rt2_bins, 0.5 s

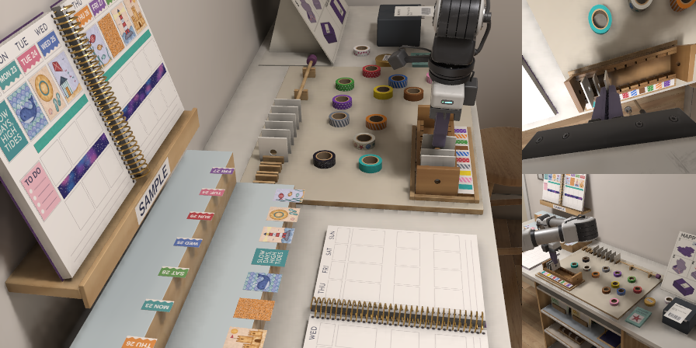R 557 122 91, 7 -9 -99, 13 -99 10, 2. Camera 442 1105 647, 35 -77 -53, -93 -37 -8

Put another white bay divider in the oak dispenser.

0 126 128 126 129 129 131 254
